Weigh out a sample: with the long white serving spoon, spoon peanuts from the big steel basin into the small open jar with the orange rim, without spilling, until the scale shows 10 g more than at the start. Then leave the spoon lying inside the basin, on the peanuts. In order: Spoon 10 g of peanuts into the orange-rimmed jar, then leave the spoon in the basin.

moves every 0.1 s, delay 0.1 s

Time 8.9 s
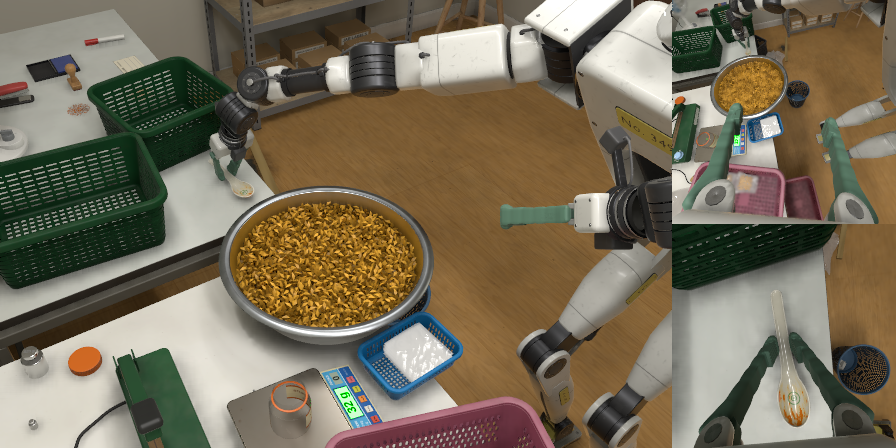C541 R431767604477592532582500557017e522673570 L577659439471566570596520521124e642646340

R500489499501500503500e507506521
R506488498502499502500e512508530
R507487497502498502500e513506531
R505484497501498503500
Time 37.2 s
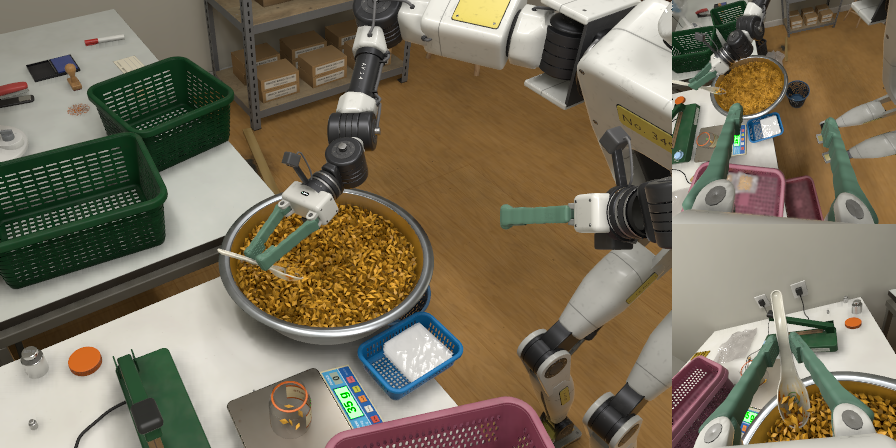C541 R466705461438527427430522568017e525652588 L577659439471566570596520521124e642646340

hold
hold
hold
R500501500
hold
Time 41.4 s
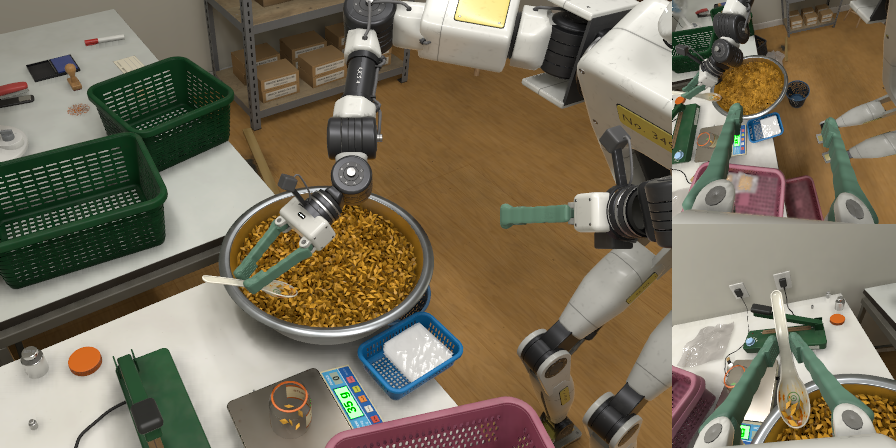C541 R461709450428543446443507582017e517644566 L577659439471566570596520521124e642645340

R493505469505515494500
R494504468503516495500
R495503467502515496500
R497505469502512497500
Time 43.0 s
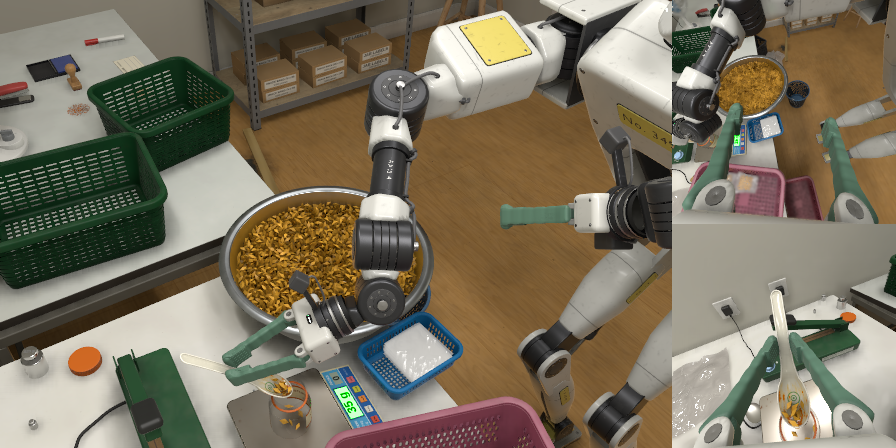C541 R460713411410534473473505596017e527654504 L577659439471566570596520521124e643646340

R514491503495500519500
R514491504496500518500
R515491504496500517500
R515492504496500517500
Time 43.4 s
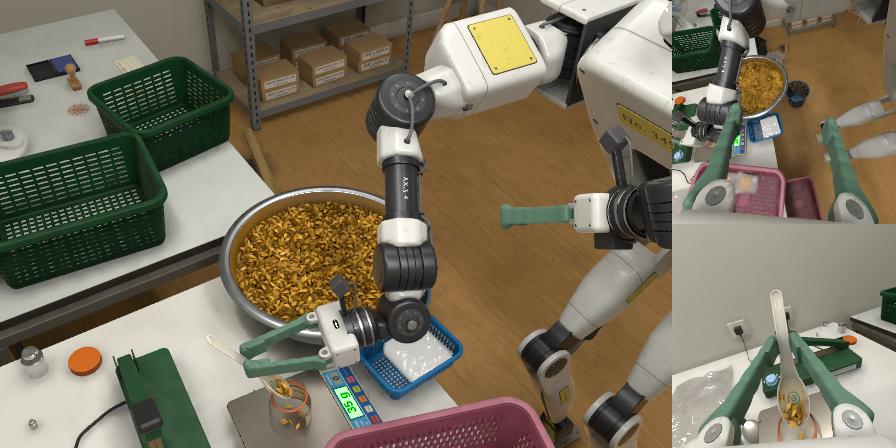C541 R467709412404506472472504596017e529654501 L577659439471566570596520521124e643646340

R516494503496500517500
R515495503496501515500
R514496503496501514500
R512497503497500511500
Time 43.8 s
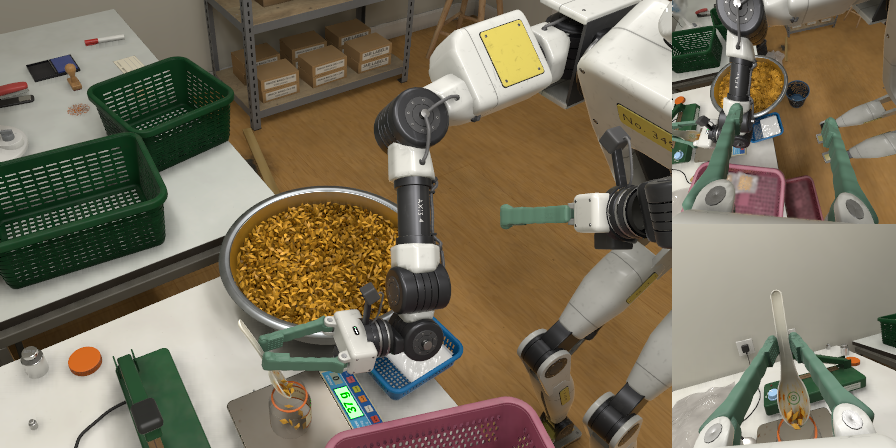C541 R473706414406481472471502596017e533657494 L577659439471566570596520521124e642646340

R509498502498500508500
R503497501
R500498500
R495493499501500497500
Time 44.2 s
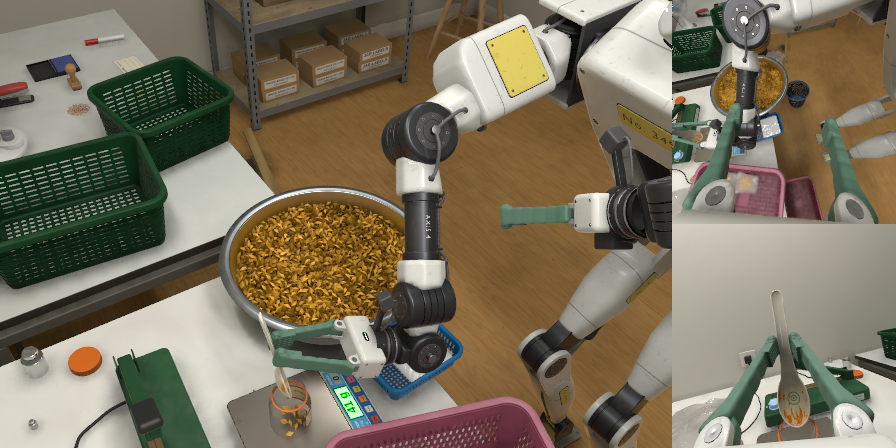C541 R477705415409469473471502596017e536660491 L577659439471566570596520521124e643646340

R490488499502500493500
R485486503503499489500
R483487510504497487500
R484491519504494486500
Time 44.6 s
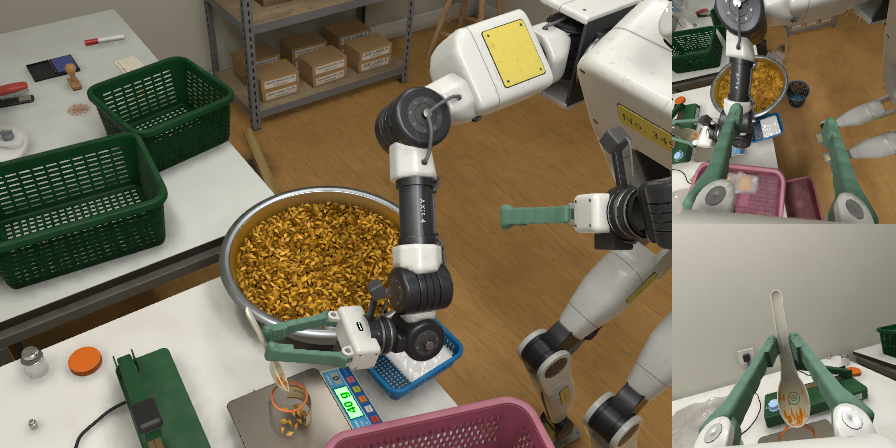C541 R473701415406479472471502596017e532654496 L577659439471566570596520521124e643646340

R487498529504492485500
R491503535505491486500
R493506537505490486500
R495506532505492489500
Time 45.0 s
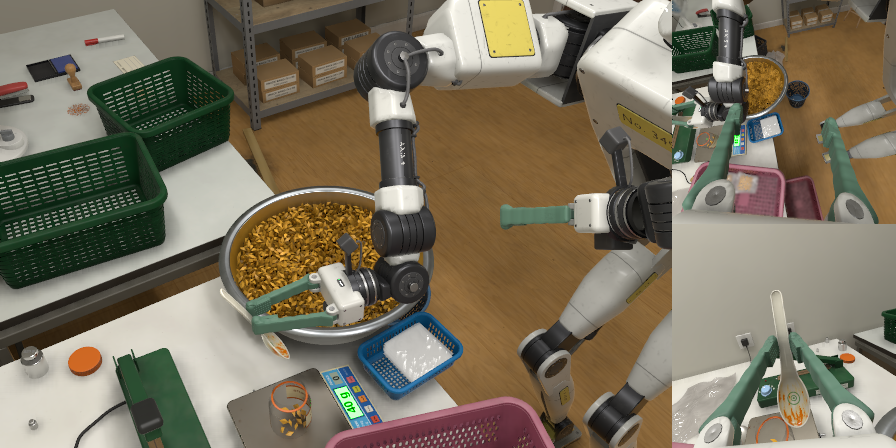C541 R468699426408500461461503592017e523636512 L577659439471566570596520521124e643646340

R496506524504495492500
R498506517504496493500e493489527
R497505515503496494500e487502543
R496504518502496494500e489503544
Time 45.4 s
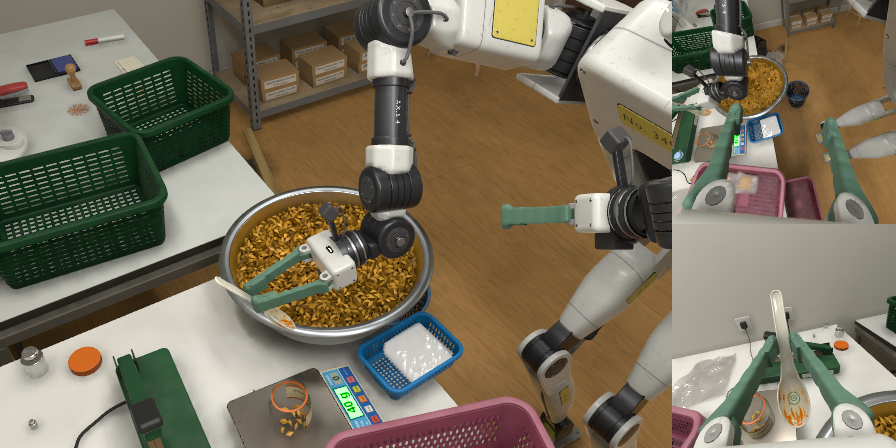C541 R466701437413514453453503588017e523622522 L577659439471566570596520521124e642646340

R498504524504493493500e493498548
R499507530506490490500e496496558
R500508533506490489500e499497562
R500509532506491490500e501505562
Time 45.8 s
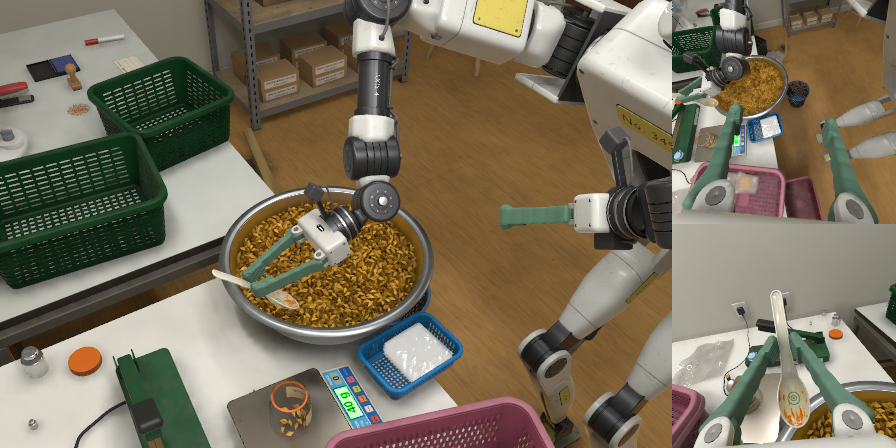C541 R465704446419526448447504585017e519622545 L577659439471566570596520521124e642646340

R500507524505493492500e503506550
R500506516504495494500e503506530
R500503507e502501516
R500500502501499499500
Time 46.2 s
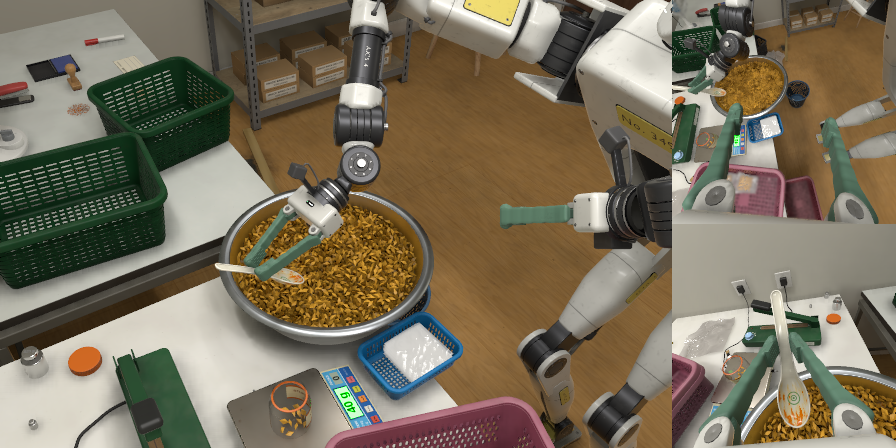C541 R466708459431542441437505578017e520624566 L577659439471566570596520521124e642646340

hold
hold
R505502503499499502500e500510511
R513503505497497504500e500525521
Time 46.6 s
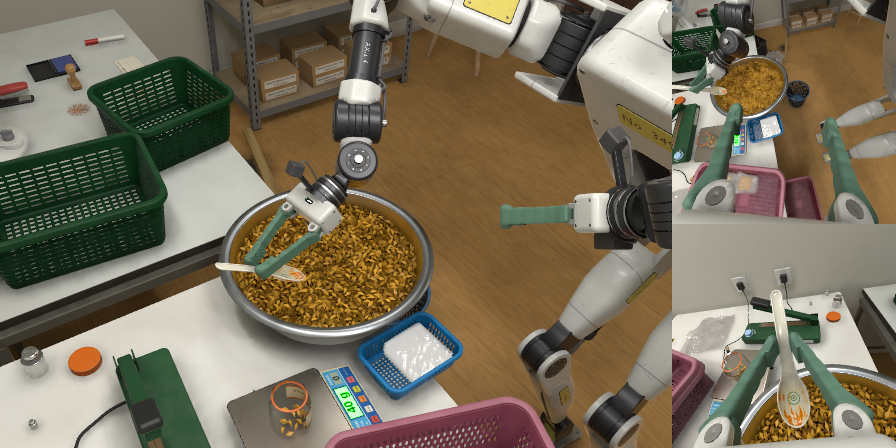C541 R466708459432543441437505577017e520624567 L577659439471566570596520521124e642646340

R522506510494494506500e501539535
R529507514492493507500e506549540
R529509516492493508500e508554536
R525510515491494509500e510550528
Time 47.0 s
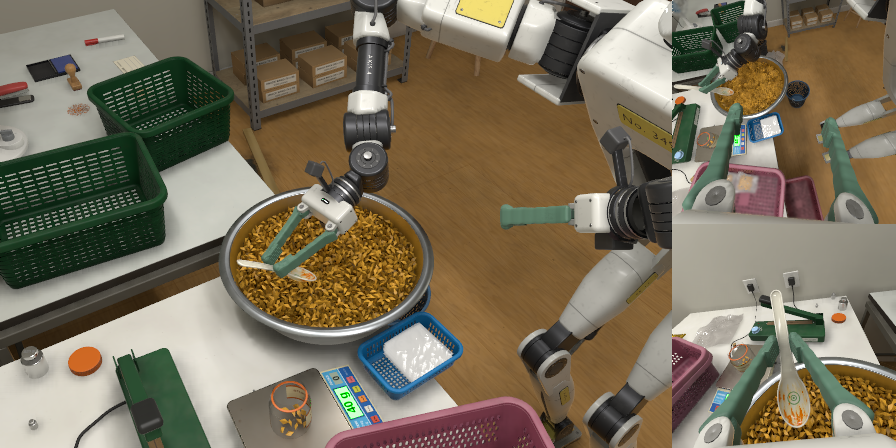C541 R473710462433536435432505573017e521639580 L577659439471566570596520521124e643646340

R523511514491494509500
R521515514492495508500e508540510
R518518514493497506500e510540510
R513519513e511533511
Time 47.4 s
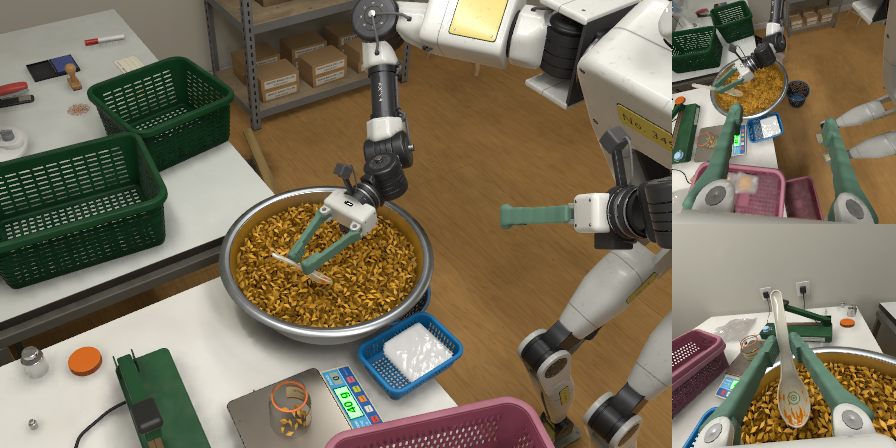C541 R485715469436519426425504566017e525657588 L577659439471566570596520521124e642646340

R510518510500500500500e510521512
R508516507503500497500e508510512
R506515505505500495500e507503512
R503516502508499492500e505495511
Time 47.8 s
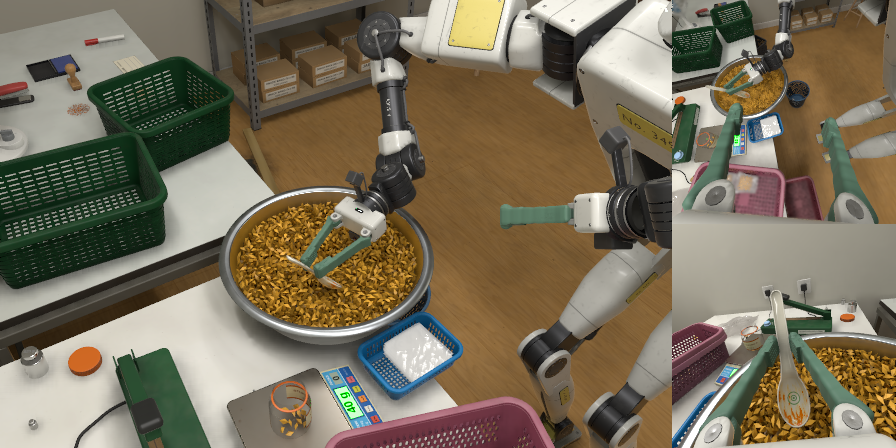C541 R489722474436517425425504566017e529667593 L577659439471566570596520521124e642646340

R500516499510499490500e502487509
R498515497512499489500e497480502
R497514496513500488500
R497514497514500487500
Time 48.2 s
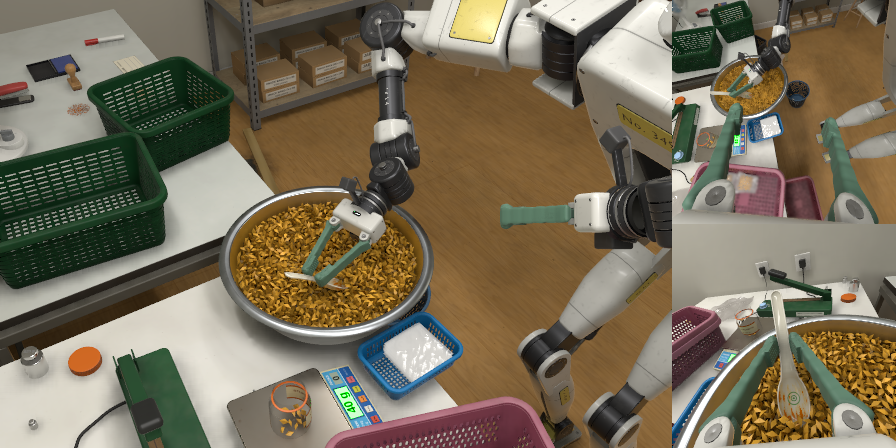C541 R490729474439533428425506566017e530663596 L577659439471566570596520521124e642646340

R497514498514500487500
R497513499514500488500
R498512499514500488500
R498509500513500488500
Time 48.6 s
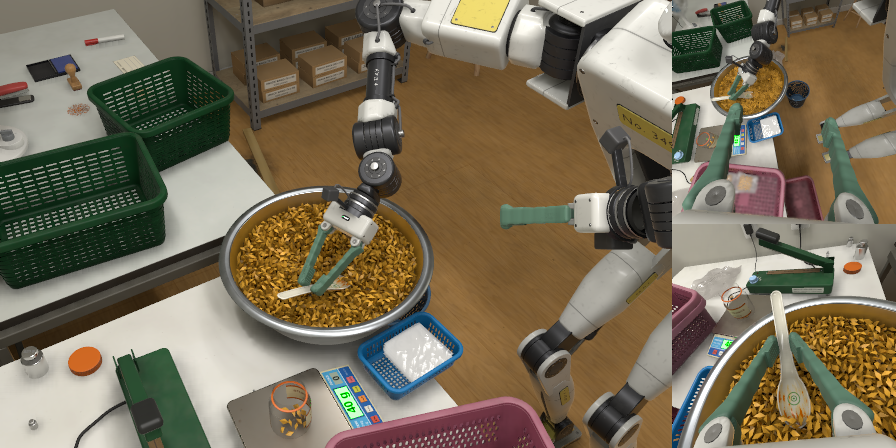C541 R489734473447556436426506567017e526654591 L577659439471566570596520521124e642646340

R499503500512501490500
R497494499508502494500
R493486498503502498500
R487478495497503503500e500491499
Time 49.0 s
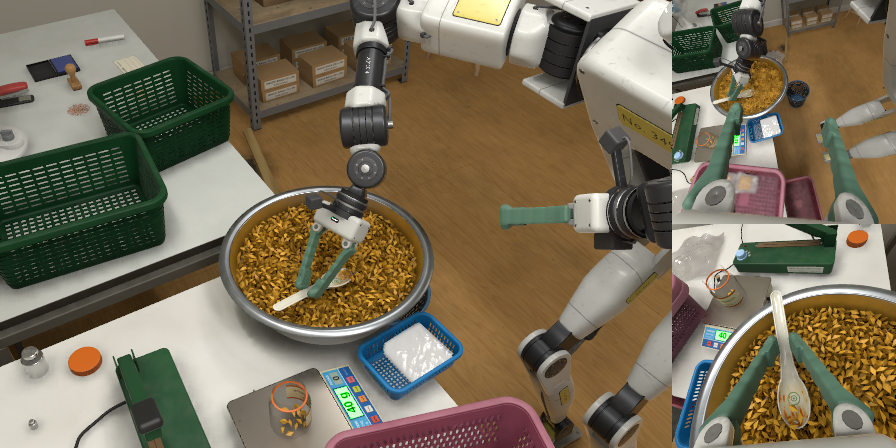C541 R487736472457573448428506569017e522647583 L577659439471566570596520521124e642646340

R482473491492505508500e501495504
R479471489490506511500e502503504
R478470489489507512500e502508504
R478470489489506513500e501507504
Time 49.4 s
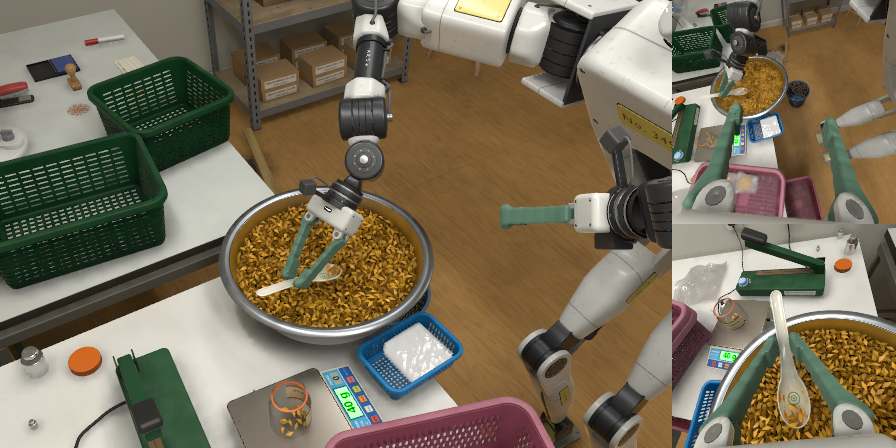C541 R481727469449566446431506572017e522645583 L577659439471566570596520521124e643646340

R479470490489506513500
R482473491490506512500
R484474492491506512500
R488480493493505510500
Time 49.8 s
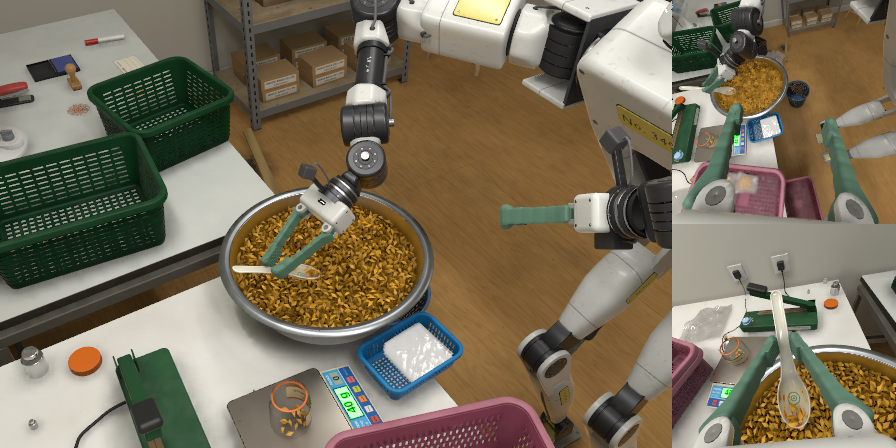C541 R472714465433547442437506578017e522648583 L577659439471566570596520521124e642646340

R492487496495503507500
R496493499497502505500
hold
R500499499
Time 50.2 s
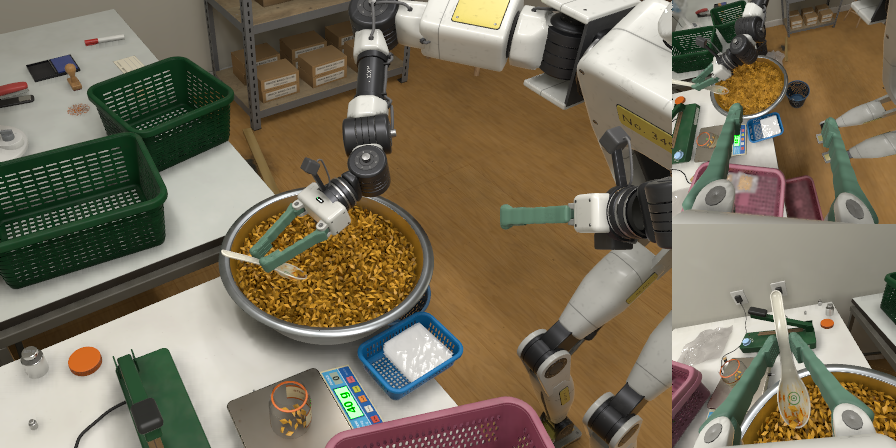C541 R467706463424532444442505581017e522651582 L577659439471566570596520521124e642646340

hold
hold
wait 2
R500500499
R498501495501499498500
